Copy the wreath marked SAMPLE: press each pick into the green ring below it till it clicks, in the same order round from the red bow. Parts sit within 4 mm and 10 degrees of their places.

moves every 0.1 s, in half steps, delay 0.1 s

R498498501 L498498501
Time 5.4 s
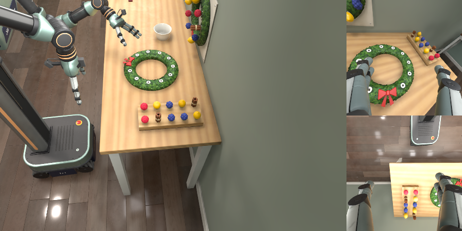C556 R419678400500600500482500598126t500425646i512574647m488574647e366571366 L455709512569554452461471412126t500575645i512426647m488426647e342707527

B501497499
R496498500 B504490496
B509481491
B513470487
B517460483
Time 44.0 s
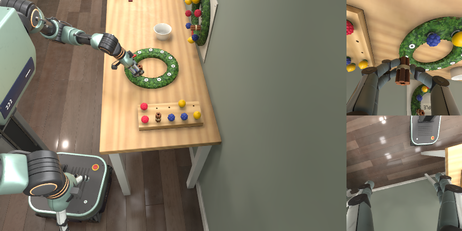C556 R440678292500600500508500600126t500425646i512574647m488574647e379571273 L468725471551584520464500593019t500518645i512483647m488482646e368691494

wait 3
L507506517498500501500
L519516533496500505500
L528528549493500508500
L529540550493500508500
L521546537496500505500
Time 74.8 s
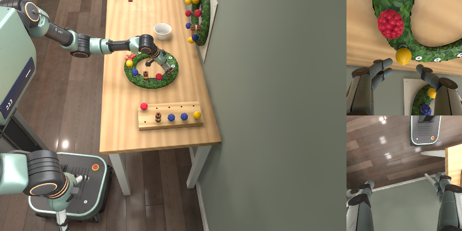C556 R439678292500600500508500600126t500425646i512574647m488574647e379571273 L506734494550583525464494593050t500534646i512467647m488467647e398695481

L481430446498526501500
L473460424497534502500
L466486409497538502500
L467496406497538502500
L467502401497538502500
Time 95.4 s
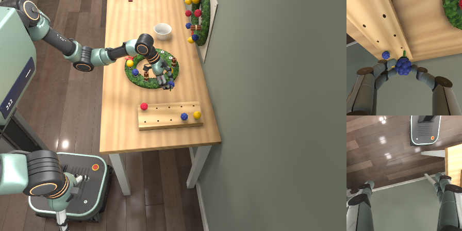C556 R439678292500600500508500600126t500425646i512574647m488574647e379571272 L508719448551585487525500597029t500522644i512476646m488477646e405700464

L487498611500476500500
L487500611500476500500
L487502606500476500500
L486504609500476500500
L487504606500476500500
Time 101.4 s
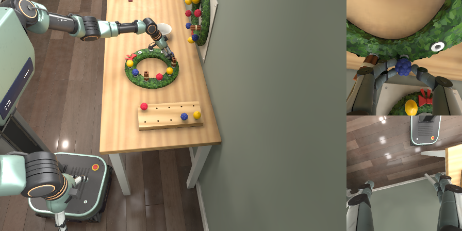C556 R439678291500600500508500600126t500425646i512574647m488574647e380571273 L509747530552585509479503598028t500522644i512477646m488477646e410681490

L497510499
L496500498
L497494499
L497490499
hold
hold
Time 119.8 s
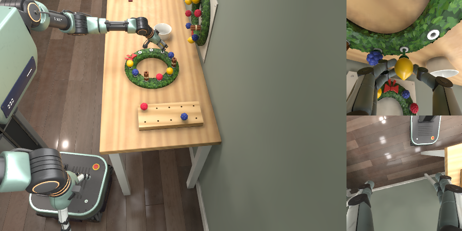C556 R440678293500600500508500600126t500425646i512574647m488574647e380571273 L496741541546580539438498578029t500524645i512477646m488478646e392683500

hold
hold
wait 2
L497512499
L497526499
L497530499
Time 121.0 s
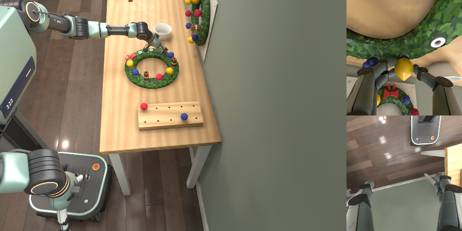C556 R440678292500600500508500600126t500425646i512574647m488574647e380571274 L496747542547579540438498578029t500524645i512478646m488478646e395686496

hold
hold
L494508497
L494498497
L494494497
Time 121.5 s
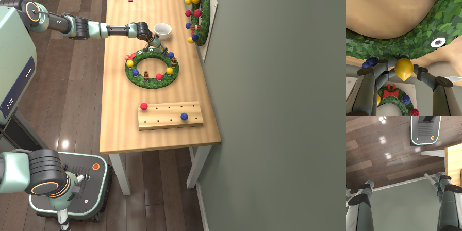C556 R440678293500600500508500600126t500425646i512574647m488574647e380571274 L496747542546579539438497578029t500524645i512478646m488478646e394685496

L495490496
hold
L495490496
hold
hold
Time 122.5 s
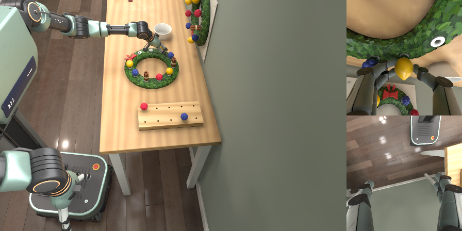C556 R440678293500600500508500600126t500425646i512574647m488574647e380571273 L496746542546580539438498578031t500525645i512477646m488478647e394685497

Lt500503500i500497500m500497500
L499494498t500503500i500496500m500496500
L499480498t500508500i500493500m500491500
L497462499
L495440499t500504500
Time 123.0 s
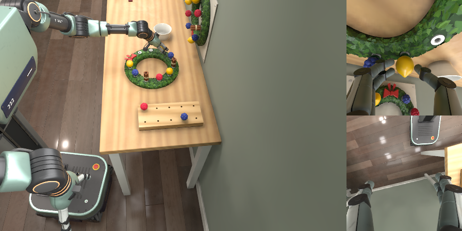C556 R440678293500600500508500600126t500425646i512574647m488574647e380571274 L496744541546580539438498578044t500532645i512470646m488470647e393685497

L495422496i500498500
L492406482500504500500
L484404461498510501500
L476436429498518504500
L469470405498524504500
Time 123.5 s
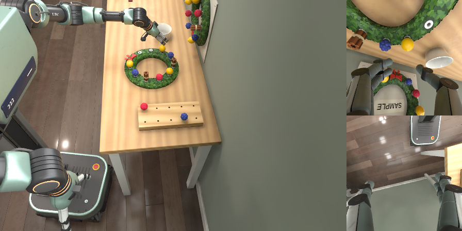C556 R440678293500600500508500600126t500425646i512574647m488574647e380571274 L493723533548580535443498582050t500534645i512468646m488467647e386672509

L463492390498528504500
L462496388495528503500
L464500389496528505500
L465500391496528505500
L464502389498528504500
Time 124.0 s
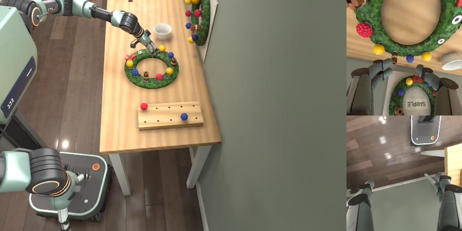C556 R440678293500600500508500600126t500425646i512574647m488574647e380571274 L485722504552583521465498594050t500534645i512468646m488467647e378665514

L464504392498528504500
L463506390496528505500
L465506394498526504500
L464508389498528504500
L466508393499528505500
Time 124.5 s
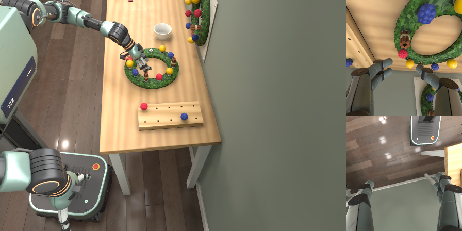C556 R440678293500600500508500600126t500425646i512574647m488574647e380571274 L477724479553585508486499599050t500534645i512468646m488467647e375674510

L464510389499528505500
L465512391499526503500
L466512393499526503500
L467512397500524504500
L470512407500518504500
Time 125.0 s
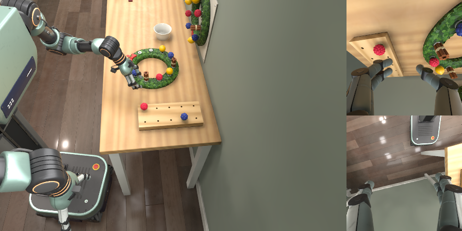C556 R440678293500600500508500600126t500425646i512574647m488574647e380571274 L468727450550586495511500599050t500534645i512468646m488467647e369700484

L473512421499510503500
L482508444
L484506461498502501500
L492502482
hold
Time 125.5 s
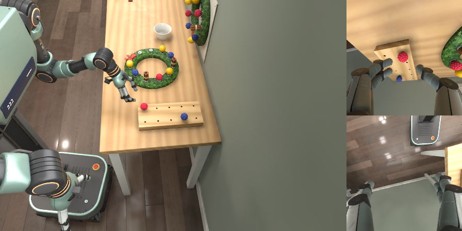C556 R440678292500600500508500600126t500425646i512574647m488574647e380571274 L463730433548587491518500598050t500534645i512468646m488467647e363711449

L498500501500500500500
hold
hold
hold
hold
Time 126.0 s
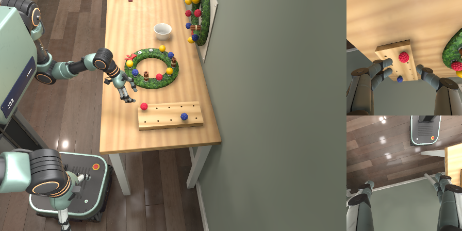C556 R440678292500600500508500600126t500425646i512574647m488574647e380571274 L463730433548587491518500598050t500534645i512468646m488467647e363711449

L499498503
L500500504
hold
hold
hold
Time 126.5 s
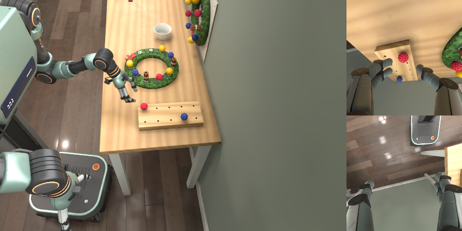C556 R440678293500600500508500600126t500425646i512574647m488574647e380571274 L463730434548587491518500598050t500534645i512468646m488467647e363711449

L513506499
L532516496
L546530492
L551542492
L540554493
L521556497
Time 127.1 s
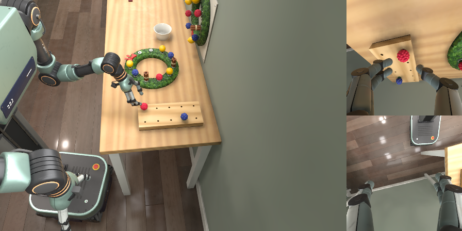C556 R440678293500600500508500600126t500425646i512574647m488574647e380571274 L472736432548587491518500598050t500534645i512468646m488467647e370712446

L504546500
L498532501
L498516501
hold
hold
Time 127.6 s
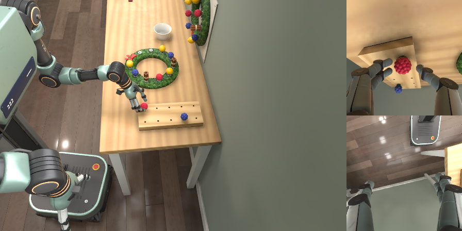C556 R440678293500600500508500600126t500425646i512574647m488574647e380571274 L475747432548587491518500598050t500534645i512468646m488467647e369712445

hold
Lt500497501i500504501m500504500
L497500502t500496501m500505500
Lt500495500i500505500m500505500
Lt500495500i500506500m500505500
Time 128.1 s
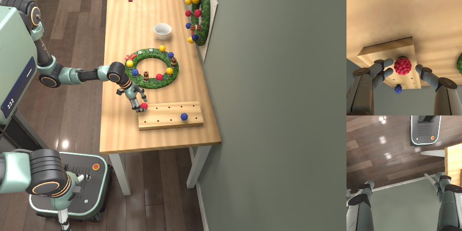C556 R440678293500600500508500600126t500425646i512574647m488574647e380571274 L475747432548587491518500598044t500531646i512471647m488470647e369712445

Lt500494500i500506500m500505500
Lt500495500i500505500m500506500
Lt500495500i500506500m500505500
L498496501t500499500i500501500m500501500
L498488501t500488496i500509497m500508497
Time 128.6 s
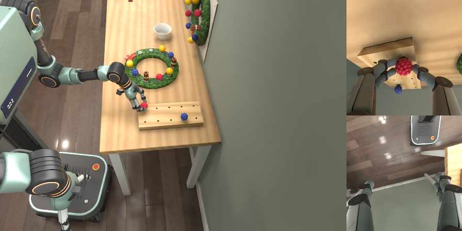C556 R440678292500600500508500600126t500425646i512574647m488574647e380571274 L475747432548587491518500598032t500525646i512476647m488475647e369712445

L498478501t500477491i500517494m500517494
L498464501t500470486i500523491m500523491
L498456501
L498456501i500524491m500523492
L498464501
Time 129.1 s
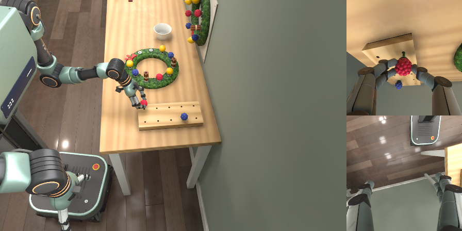C556 R440678293500600500508500600126t500425646i512574647m488574647e380571274 L475741432548587491518500598028t500522645i512477646m488477646e371712445

L498480501
hold
hold
hold
L499484503
L500466504
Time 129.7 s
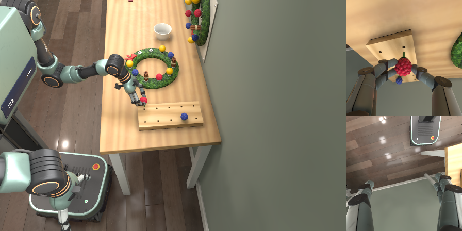C556 R440678293500600500508500600126t500425646i512574647m488574647e380571274 L475736432548587491518500598028t500522645i512478646m488477646e373712445

L499444510500496500500
L498432522500492500500
L501438550500482500500
L503454581500472500500
L503474602500464500500
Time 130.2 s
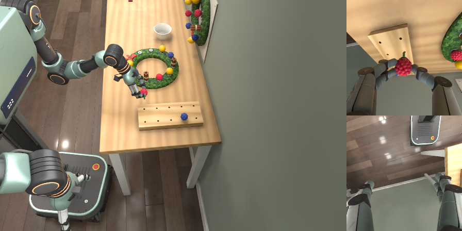C556 R440678292500600500508500600126t500425646i512574647m488574647e380571274 L475723437548587495511500599028t500522645i512478646m488477646e378711452

L504486608500462500500
L504494608500462500500
L503494606500462500500
L503496606500460500500
L505498605500460500500
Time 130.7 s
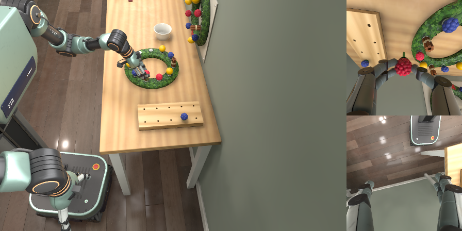C556 R440678293500600500508500600126t500425646i512574647m488574647e380571273 L476719464547587511478500598028t500522645i512478646m488477646e381698486

L505502605500462500500
L504502608500462500500
L504504608500460500500
L505504605499460498500
L504504608502460499500
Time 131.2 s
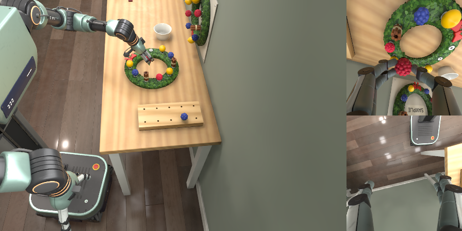C556 R440678293500600500508500600126t500425646i512574647m488574647e380571274 L478720496539588528442500582028t500522645i512478646m488477646e381677507

L504506604502462499500
L504508604500464500500
L505510605500466500500
L503508590502474499500
L501508578502482499500
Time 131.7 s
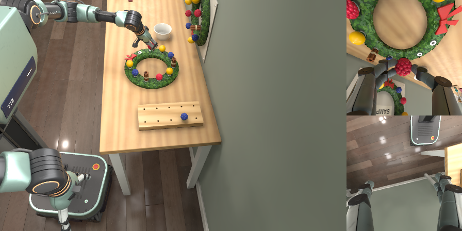C556 R440678293500600500508500600126t500425646i512574647m488574647e380571274 L480723523528588539419500559028t500522645i512478646m488477646e384672510

L500504557
L498502538
L499498519
hold
L497498499500498500500
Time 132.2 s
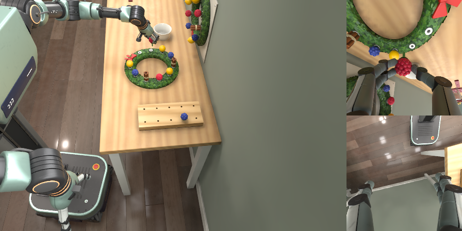C556 R440678293500600500508500600126t500425646i512574647m488574647e380571274 L480724535527587541416500554028t500522645i512478646m488477646e385670510

hold
hold
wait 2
L498496497
hold
L498496497
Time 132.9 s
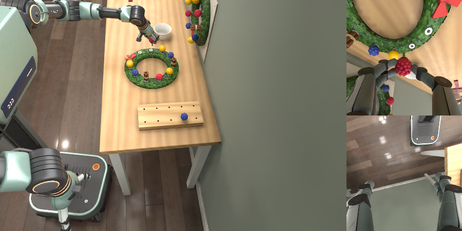C556 R440678293500600500508500600126t500425646i512574647m488574647e380571274 L480724535526587541416500554028t500522645i512478646m488477646e385671510

hold
hold
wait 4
L493506516498500501500
L489518534495500503500
L487532546491502505500
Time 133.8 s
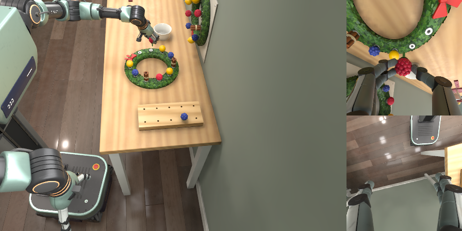C556 R440678293500600500508500600126t500425646i512574647m488574647e380571274 L480725535526588540416500554028t500522645i512478646m488477646e385670510

L488544548492502507500
L492550534494500506500
L496544514
L497534502
L496526498
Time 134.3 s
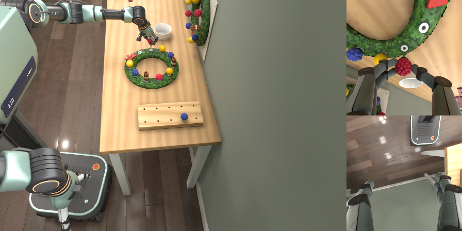C556 R440678293500600500508500600126t500425646i512574647m488574647e380571274 L478737545522591535416499554028t500522645i512478646m488477646e388675507

L496524498
L499522498
L498512501
hold
L496498498
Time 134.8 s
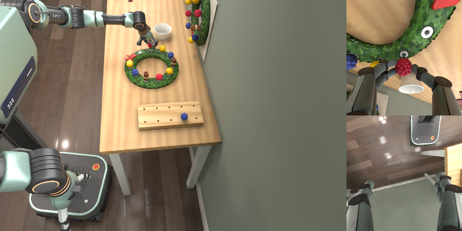C556 R440678293500600500508500600126t500425646i512574647m488574647e380571274 L478742545522591535416499554028t500522645i512478646m488477646e389678505

hold
L497500499
L497512499
L499524498
L499528498
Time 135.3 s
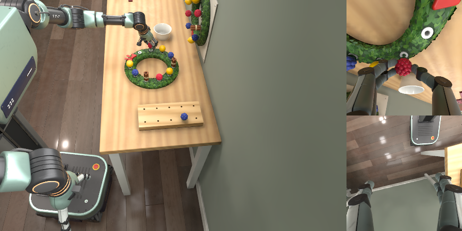C556 R440678293500600500508500600126t500425646i512574647m488574647e380571274 L478744545522591535416499554028t500522645i512478646m488477646e389678504

L499524498
L496520498
L497524499t500473488i500525490m500524491
L498524501498500501500
Lt500472487i500523491m500523492
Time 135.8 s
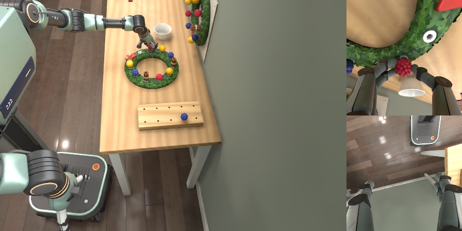C556 R440678292500600501508499600126t500425646i512574647m488574647e380571274 L478747545523590537416499554028t500523644i512478646m488477646e390681502

hold
hold
L497510499
L497502499
L497496499
L497492499
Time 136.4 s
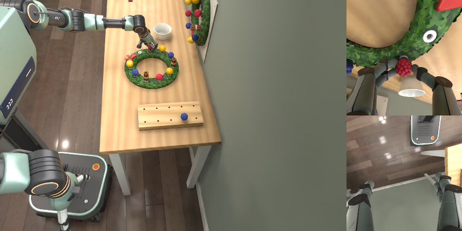C556 R440678292500600500508500600126t500425646i512574647m488574647e380571274 L478747545522591536416499554028t500523644i512478646m488477646e389680503

hold
hold
hold
L499496498t500485495i500512497m500512497
L499500498t500501500i500501500m500501500
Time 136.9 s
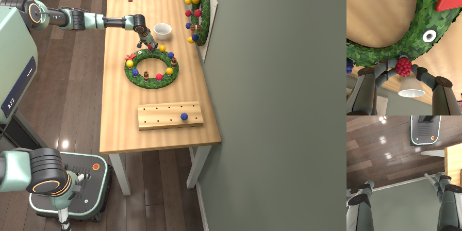C556 R440678293500600500508500600126t500425646i512574647m488574647e380571274 L478746545522591535416499554028t500523644i512478646m488477646e389680503

Lt500501500i500499500m500499500
Lt500502500i500497500m500497500
Lt500503500i500496500m500496500
L497496499t500508500i500491500m500492500
L497482499t500508500
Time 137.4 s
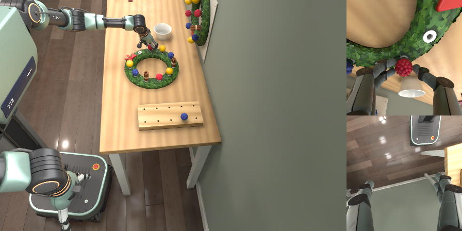C556 R440678293500600500508500600126t500425646i512574647m488574647e380571274 L478747545522591536416499554036t500527645i512474647m488473647e389680503

L497464499
L496444498
L498426497
L503412485500504500500t500500501
L506408467500510500500
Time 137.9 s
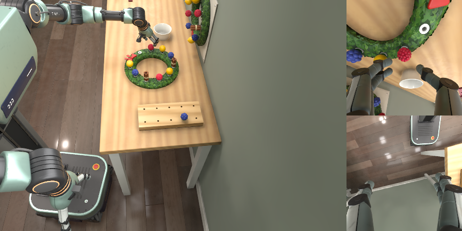C556 R440678293500600500508500600126t500425646i512574647m488574647e380571274 L478732544523591536417499555050t500534645i512467647m488467647e387671509

L513432438502518499500
L521466412502526499500
L527486395501530497500
L528492392501532497500
L527498395501534497500
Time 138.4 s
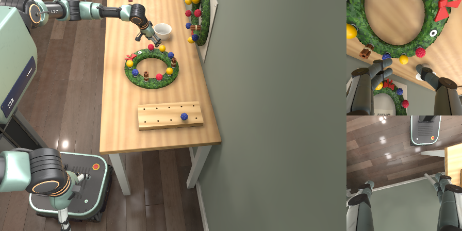C556 R440678293500600500508500600126t500425646i512574647m488574647e380571274 L484722522531590531431499572050t500534646i512467647m488467647e387673509

L527498395501534497500
L526500396501532497500
L528500392501532497500
L527502395502534496500
L529502394502534496500
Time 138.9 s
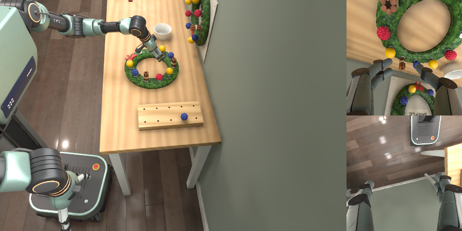C556 R440678293500600500508500600126t500425646i512574647m488574647e380571274 L492722497540589522453500588050t500534646i512467647m488467647e390685498

L527504397501532497500
L527506397501532497500
L527506395501534497500
L527506395501534497500
L528506396500532496500
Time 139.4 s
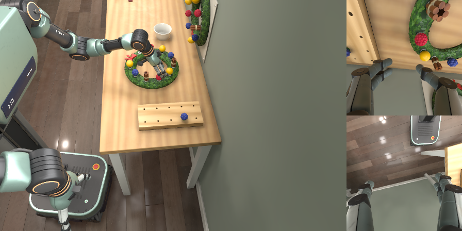C556 R440678293500600500508500600126t500425646i512574647m488574647e380571274 L500724469547588510481499598050t500534646i512467647m488467647e397699476

L528508396500532496500
L527510397499532498500
L527510397499532498500
L528512399498530497500
L529512401500528496500
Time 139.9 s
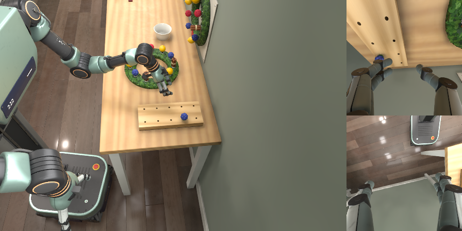C556 R440678293500600500508500600126t500425646i512574647m488574647e380571274 L508727441550586495511500599050t500534646i512467647m488467647e403704453

L524510413499518498500
L518506427499510498500
L513506449
L508504466499502498500
L503502485
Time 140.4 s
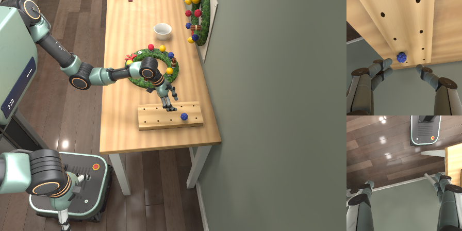C556 R440678292500600500508500600126t500425646i512574647m488574647e380571273 L514730421550586489523500597050t500534646i512467647m488467647e408703435

hold
L498498504500500500500
hold
L498498501
hold
hold
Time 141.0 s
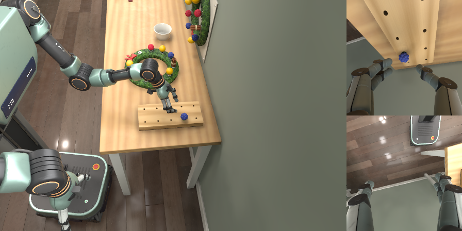C556 R440678293500600500508500600126t500425646i512574647m488574647e380571273 L514730420550586488523500597050t500534646i512467647m488467647e408703434

hold
L498498504
hold
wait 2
L515506498
L534516495
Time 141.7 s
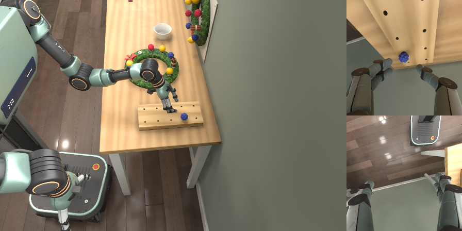C556 R440678293500600500508500600126t500425646i512574647m488574647e380571273 L514730421550586488523500597050t500534646i512467647m488467647e408703434

L551528492
L554540490
L542552492
L523556496
L507546501
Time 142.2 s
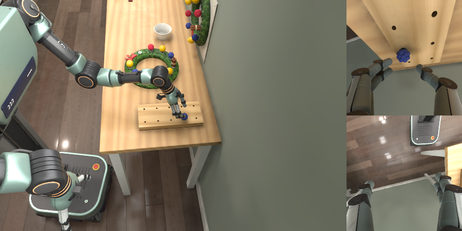C556 R441678292500600500508500600126t500425646i512574647m488574647e380571273 L526741418550586488523500597050t500534646i512467647m488467647e418697434

L500532500
L497516502
L497506502
hold
hold
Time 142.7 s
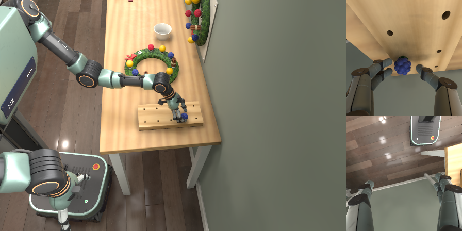C556 R440678293500600500508500600126t500425646i512574647m488574647e380571273 L527747418550586488523500597050t500534646i512467647m488467647e418697434

L498498501t500495500i500504500m500504500
L498500501i500505500m500505500
Lt500494500i500505500m500505500
Lt500494500i500505500m500505500
Lt500494500i500505500m500505500
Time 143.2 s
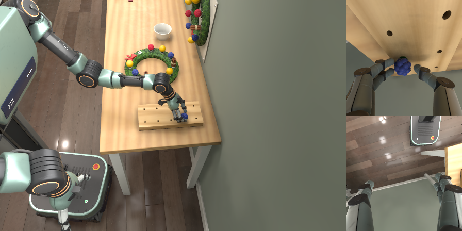C556 R440678293500600500508500600126t500425646i512574647m488574647e380571273 L527747418550586488523500597038t500527646i512472647m488472647e418697434

Lt500494500i500505500m500505500
Lt500494500i500505500m500505500
L498496501t500494498i500504499m500504499
L498488501t500483493i500513496m500513496
L498476501t500473487i500521492m500521492
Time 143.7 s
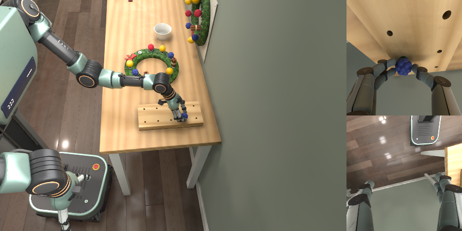C556 R440678293500600500508500600126t500425646i512574647m488574647e380571273 L527747418550586488523500597030t500523646i512475647m488475647e418697434

L498462501t500471486i500523491m500523491
L497454502t500471486i500524491m500524491
L497456502
L498466501
L498480501
